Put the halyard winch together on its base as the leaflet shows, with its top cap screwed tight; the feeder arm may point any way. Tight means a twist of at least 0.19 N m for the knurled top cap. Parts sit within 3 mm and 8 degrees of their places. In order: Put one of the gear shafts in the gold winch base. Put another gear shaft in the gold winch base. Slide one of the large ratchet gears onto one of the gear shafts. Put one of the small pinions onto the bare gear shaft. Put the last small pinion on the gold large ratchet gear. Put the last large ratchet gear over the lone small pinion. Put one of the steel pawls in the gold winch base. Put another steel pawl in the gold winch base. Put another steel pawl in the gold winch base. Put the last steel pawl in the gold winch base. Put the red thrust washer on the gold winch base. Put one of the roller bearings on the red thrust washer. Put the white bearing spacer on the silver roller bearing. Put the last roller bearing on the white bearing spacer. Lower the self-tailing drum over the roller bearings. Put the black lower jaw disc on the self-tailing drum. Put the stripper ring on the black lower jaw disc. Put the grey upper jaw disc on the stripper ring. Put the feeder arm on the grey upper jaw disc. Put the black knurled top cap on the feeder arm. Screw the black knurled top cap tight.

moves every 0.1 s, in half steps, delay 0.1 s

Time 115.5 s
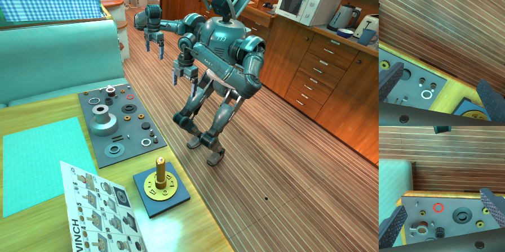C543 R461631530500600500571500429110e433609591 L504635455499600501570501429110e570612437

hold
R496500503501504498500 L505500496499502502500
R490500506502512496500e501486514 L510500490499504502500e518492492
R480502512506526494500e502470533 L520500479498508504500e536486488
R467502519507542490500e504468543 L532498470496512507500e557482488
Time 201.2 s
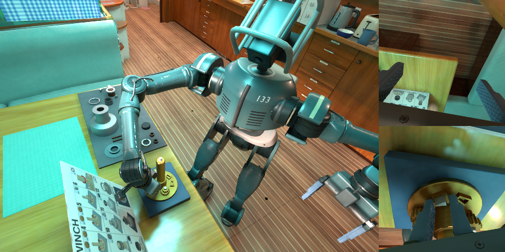C543 R483683354520594528419500559023e459609410 L601634313468594487540501408110e683609348

R466448520494508503523
R442454553492514507500
R419464577490520510500
R401472585487524511500
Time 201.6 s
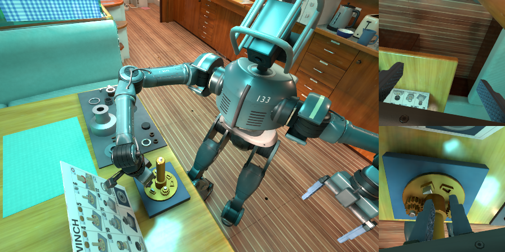C543 R475672359519596523423500564023e454603419 L602634313468594487540501408110e683609348

R394476581487524511500
R388482576489522512500
R386486572491522513500e490494593
R384488571492522514500
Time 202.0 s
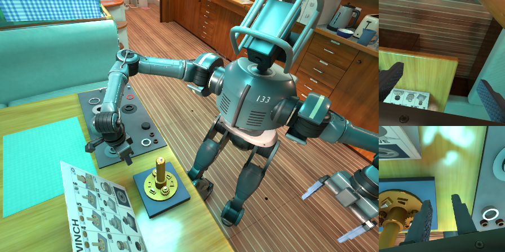C543 R452667376513599510435501576035e447601445 L602634313468594487540501408110e683609348

R382488570492522514500
R380490574492522514500
R383490577491524516500
R391492584490524518500
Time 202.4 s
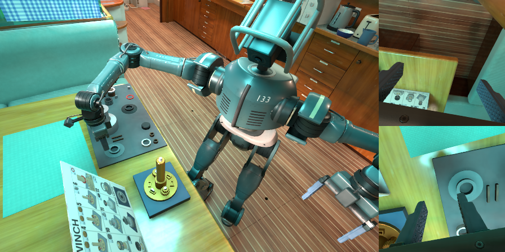C543 R427664392504600502449500586046e447602462 L602634313468594487540501408110e683609348

R397494592492524519500
R408494602495524518500
R419496611495526518500
R435498619494526519500
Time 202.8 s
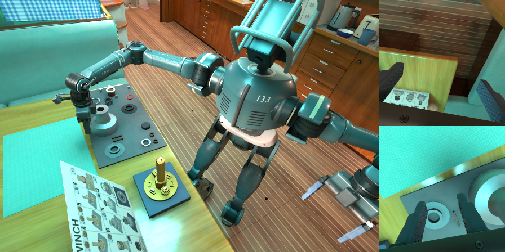C543 R404663412491600497466500594046e449605477 L601634313468594487540501408110e683609348

R451500628496524520500
R466502634497524519500
R476504635498524517500e556538581
R485504636499524518500e563548577
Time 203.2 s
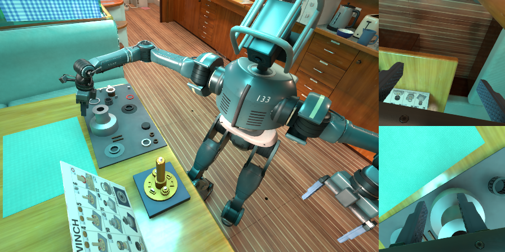C543 R393663439477597496484500599046e458611496 L602634313468594487540501408110e683609348

R492508637500522516500
R497510640500522516500
R497512640502522517500
R495514639502522517500e565534544
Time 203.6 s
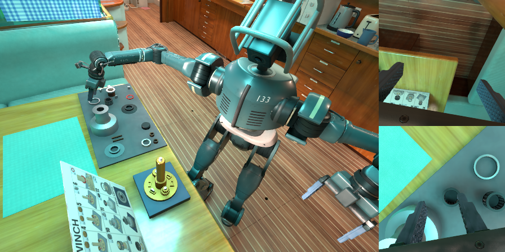C543 R390664469464593500501500600046e472621511 L601634313468594487540501408110e683609348

R491516638502522517500e557534533
R483522636502524517500e547528523
R476530632504524518500e533518515
R470544618505522516500e515514506
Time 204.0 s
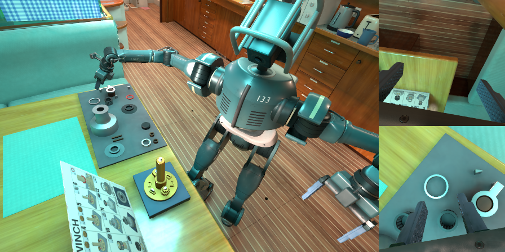C543 R388667499453588508518501598046e485627519 L602634313468594487540501408110e683609348

R466554600506520515500e497512496
R473552563504512509500e495510493
R485542528502506505500
R494524506501502503500
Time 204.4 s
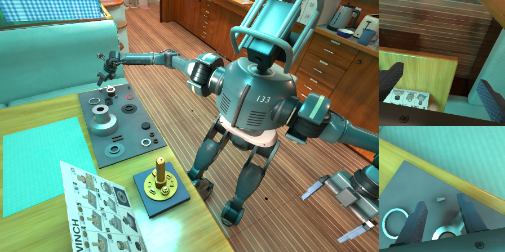C543 R382678520446583517531500595046e486630519 L601634313468594487540501408110e683609348

hold
hold
hold
R493508496500500500482
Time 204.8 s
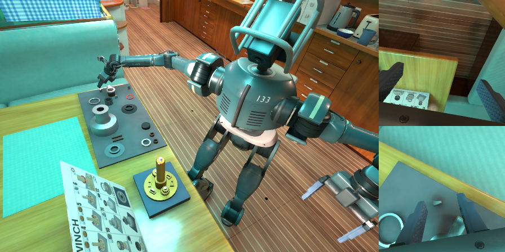C543 R381681521445582518532500595046e486631519 L602634313468594487540501408110e683609348

R488518493500498500500
R485526490500496500500
R485530490
R489530494500498500500
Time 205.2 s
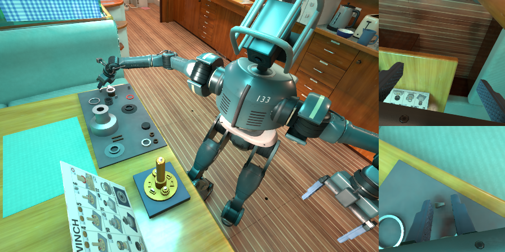C543 R379684520445582517531500595028e483631517 L601634313468594487540501408110e683609348

R496524498
R500514500
R501504498500500500472
R500500500
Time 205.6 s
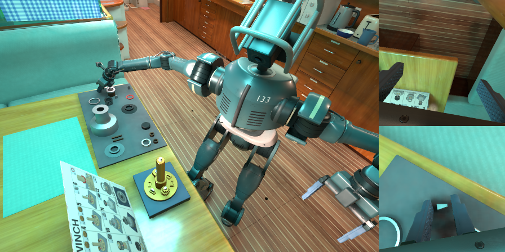C543 R377689519445582517530500595028e481631516 L602634313468594487540501408110e683609348

hold
hold
hold
hold
R501482498
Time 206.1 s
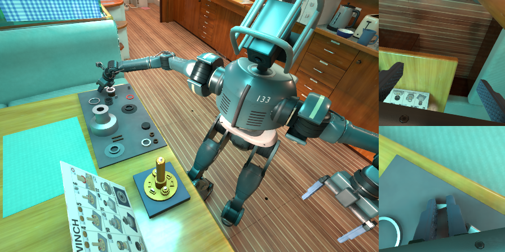C543 R377689519445582517530500596015e481631516 L602634313468594487540501408110e683609348

R505462491e508498507
R520440468500498500500e522498514
R537428445500496500500e532498520
R543428416500494500500e525494516
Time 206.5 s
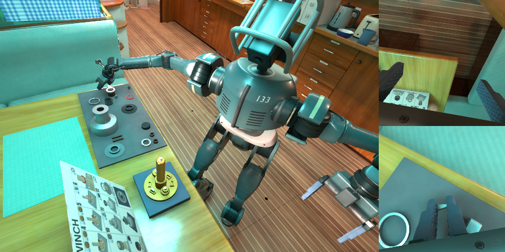C543 R379682516445582517529500596015e484630518 L601634313468594487540501408110e683609348

R541438395501494498500e510492507
R531448380501494498500e489490496
R522456375500494500500
R514462369498494499500
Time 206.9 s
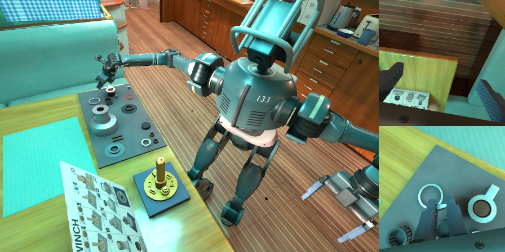C543 R388668495444582515525500597015e487629520 L602634313468594487540501408110e683609348

R508466368498494499500
R504468368500492500500e434472457
R504470368500492500500e430468448
R504472368500494500500e430458441
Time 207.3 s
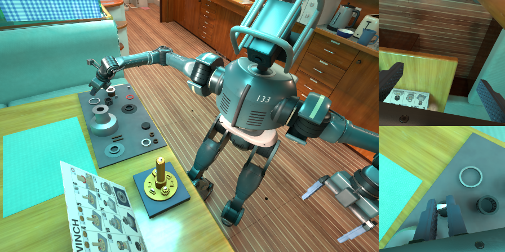C543 R390660467444582512521500598015e475623513 L602634313468594487540501408110e683609348

R506476369500494500500
R511474367498494499500
R521476370498494499500
R532476374500492500500
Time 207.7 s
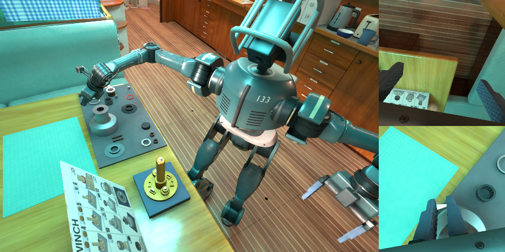C543 R392655438443582509516500599015e460613499 L601634313468594487540500408110e683609348

R545478376500492500500
R562480386500492500500e469460424
R580480395498492499500e476462430
R596482411498492499500e484466441
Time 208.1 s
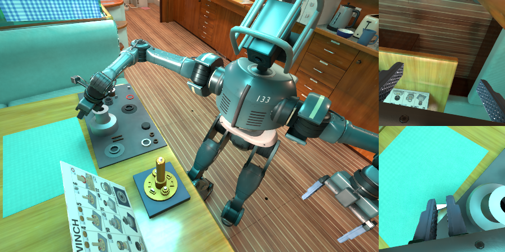C543 R402650412443582507511500599015e451604482 L601634313468594487540500408110e683609348

R608488427500492500500
R617488441500492500500
R624490452501494498500
R627494460501494498500e496470436
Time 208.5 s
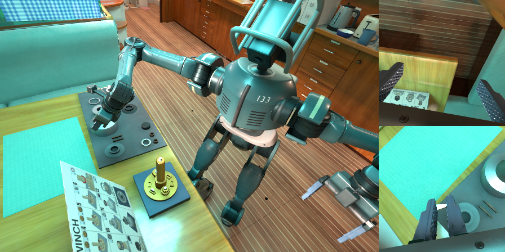C543 R425647395442581503505500600015e448598469 L602634313468594487540501408110e683609348

R628496465501494498500e500466429
R630498471501494498500e504470418
R633500470501494498500e510466405
R631502469498494499500e526452394
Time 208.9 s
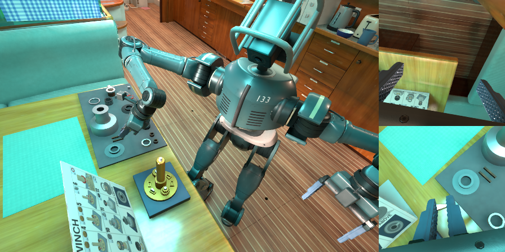C543 R453646388442582500500500600015e448592453 L602634313468594487540501408110e683609348

R630504466498494499500e544438385
R628508461501494498500e558444377
R625516454501494498500e565470372
R616528442501494498500e571494374
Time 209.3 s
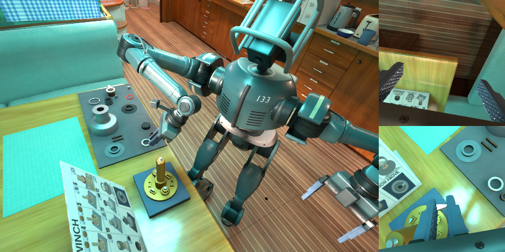C543 R481647381442581498496500600015e457580428 L602634313469594487540500408110e683609348

R603542433499494497500e573514383
R569560435499494497500
R534578446498494499500
R498594467
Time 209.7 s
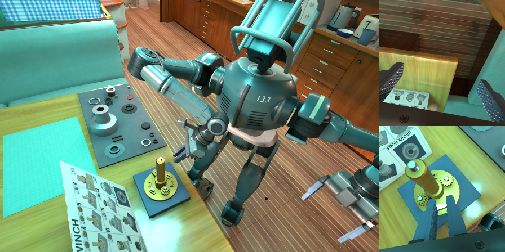C543 R502656368442582496492499600015e471582403 L602634313468594487540501408110e683609348

R479598484
R476580494e485556494
R483552498e487542500
R491526500
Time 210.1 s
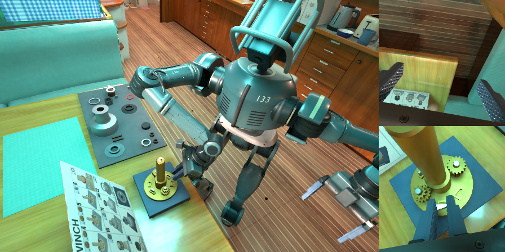C543 R500675364443582494490500600015e472595398 L601634313468594487540501408110e683609348

R496508500
hold
hold
R500500500
R498504499
